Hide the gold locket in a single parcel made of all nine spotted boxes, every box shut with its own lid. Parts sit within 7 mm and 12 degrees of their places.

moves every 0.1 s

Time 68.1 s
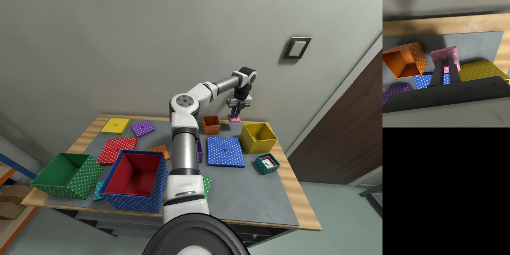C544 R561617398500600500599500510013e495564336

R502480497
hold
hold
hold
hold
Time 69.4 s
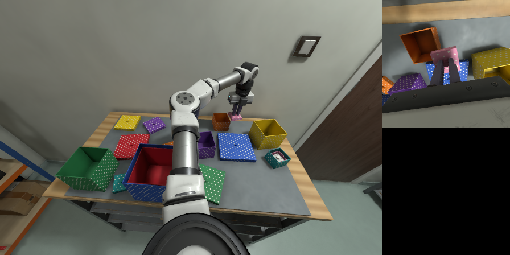C544 R562614397500600500600500510013e497561337

hold
hold
hold
hold
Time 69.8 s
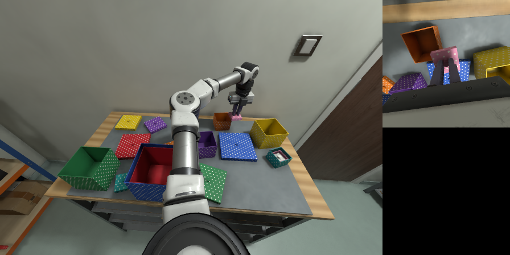C544 R561614397500600500600500510013e495561336

R499499500500499500500
hold
hold
hold
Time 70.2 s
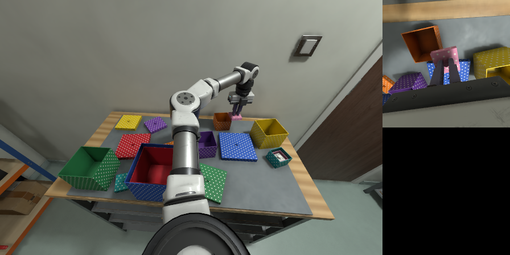C544 R562614397500600500599500511013e496561336

R507494491500499500500
R516488480500498500500
R525482469500497500500
R529481463500496500500
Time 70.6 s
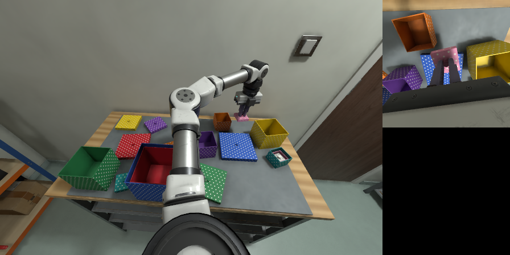C544 R569609388500600500599500514013e496558335

R532485460500496500500
R533489458500495500500
R534494457500495500500
R534497457500495500500
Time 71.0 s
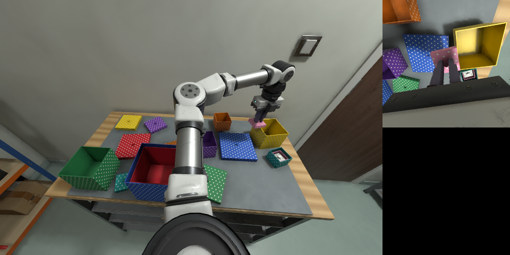C544 R582605371500600500598500521013e500554335

R534500457500495500500
R534503457500496500500
R533510458500496500500
R531518461500496499500
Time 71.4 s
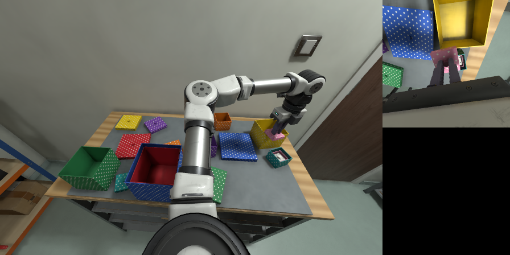C544 R596607353500600500596500527013e507552334

R527527466500497499500
R521533473
R515530481500499500500
R509522488
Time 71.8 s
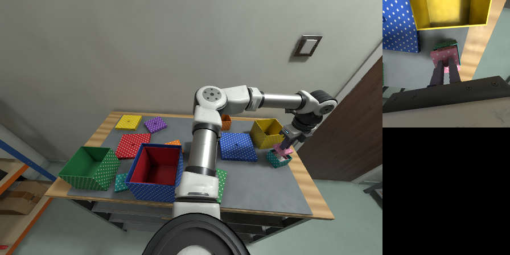C544 R604619343500600500596500530013e514557334

R505512493
hold
hold
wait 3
R500499501
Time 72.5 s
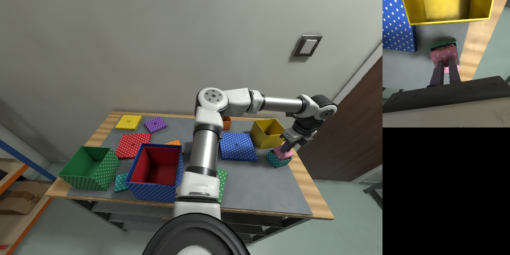C544 R605621342500600500596500530013e515558335

hold
hold
hold
R500504501499501500500
R500509501498501500500
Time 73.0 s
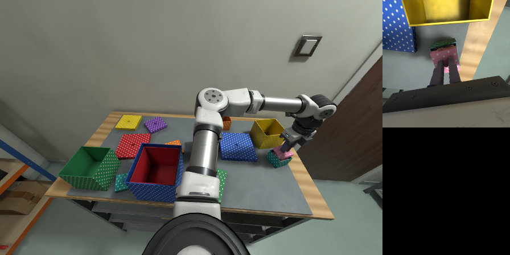C544 R605622342500600499596500529013e515558335

R499513501
R500513500
R500513500
R500513499
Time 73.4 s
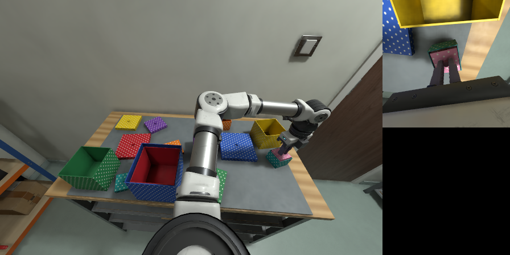C544 R605627343500600498596500529013e515561335

R499511500
R499508501
R499505501
R500504500500500500537
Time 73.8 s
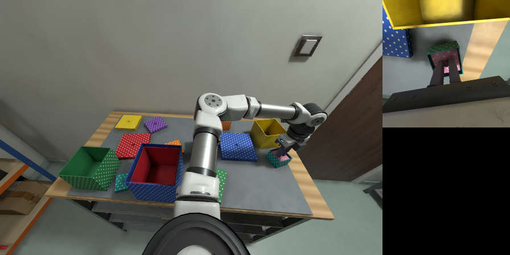C544 R604631343500600498596500529013e515563336

R500501500
hold
hold
hold
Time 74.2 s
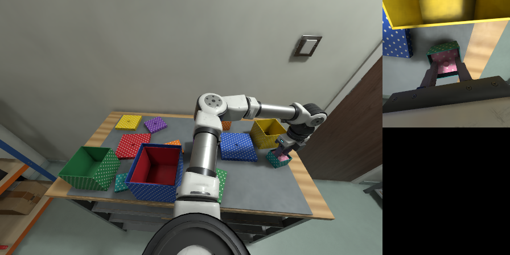C544 R604631343500600498596500529044e515563336

hold
hold
R500486500
R499471501
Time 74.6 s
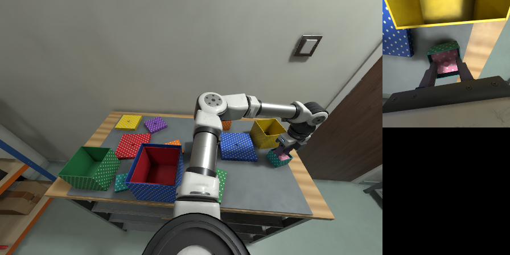C544 R604627343500600498596500529044e515562335

R498457503
R496451506
R492448509
R487450514500501500500
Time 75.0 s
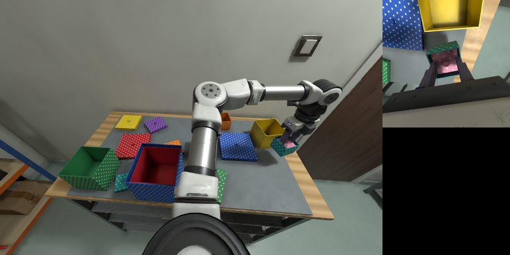C544 R602607345500600498596500528044e513553334

R479461523500503500500
R471473532500504500500
R465487537499504500500
R463495540499505500500
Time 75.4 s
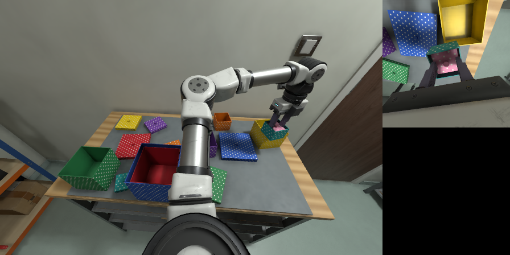C544 R590598358500600498597500523044e505549333

R463501541500505500500e477509503
R463502541500505500500
R462503540500505500500
R462503540500505500500
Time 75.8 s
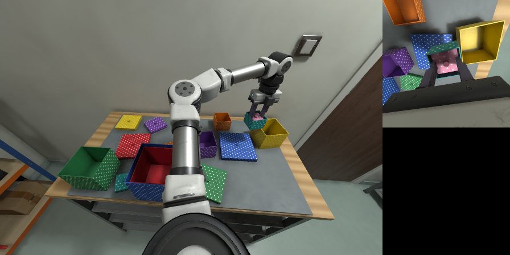C544 R574598375501600498599500515044e497552334

R463506540500504500500
R463509540500504501500
R463512539500505501500
R464512538500505500500
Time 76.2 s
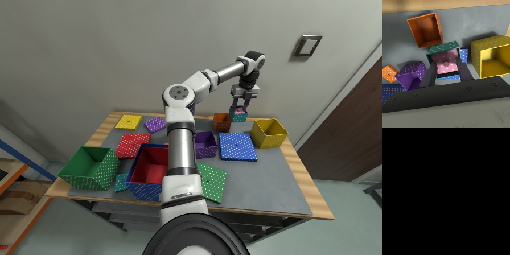C544 R559602392500600498600500509044e492555334

R466514537500504500500
R470516533
R478516524
R486514515
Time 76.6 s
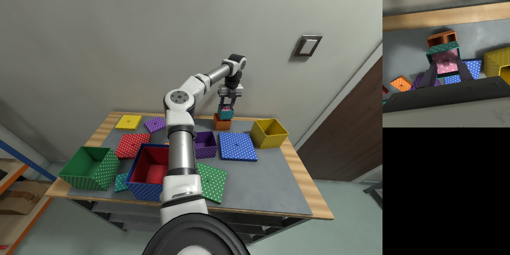C544 R548608404500600498600500506044e492560335

R493508507
R498503503
hold
hold
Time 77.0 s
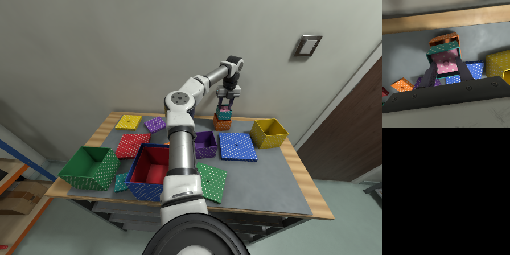C544 R547610405500600498600500506044e492561336

R500500500
hold
R500501500500501500500
R500504501
R501511501
R501520500
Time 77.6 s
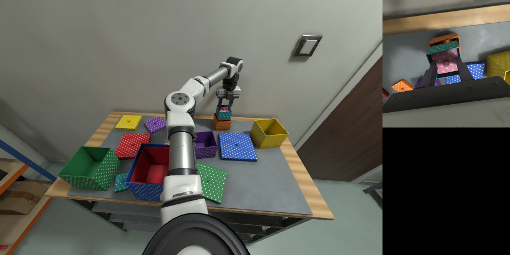C544 R547612406500600498600500506044e492562336

R500528499
R500533500
R500532500
R500527500
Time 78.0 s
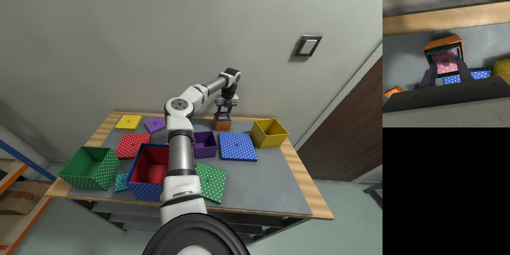C544 R547624406500600498600500506044e491568336

R500519499
R500510500
R500503500500500500490
hold
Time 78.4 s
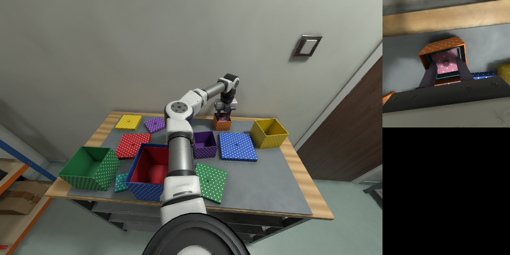C544 R547629406500600498600500506044e490570337

hold
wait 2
R500499500
hold
hold
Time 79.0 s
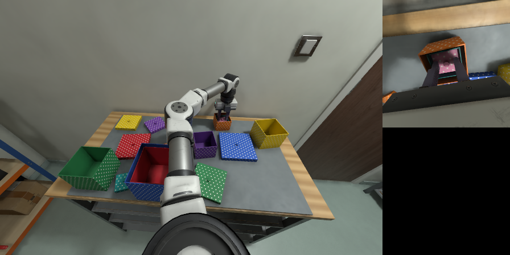C544 R547629406500600498600500506034e491570337

hold
R500486500500500500494
R498471499
R491458494500498499500
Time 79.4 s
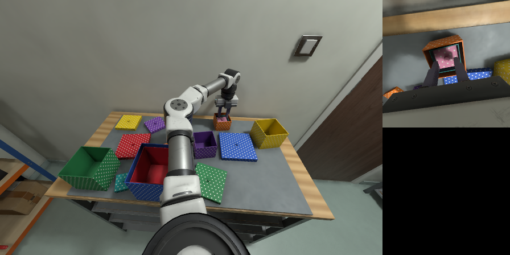C544 R547622405500600498600500506034e490568336

R482457487500495500500
R471466480500489500500
R465479474500484500500
R461487471500481500500
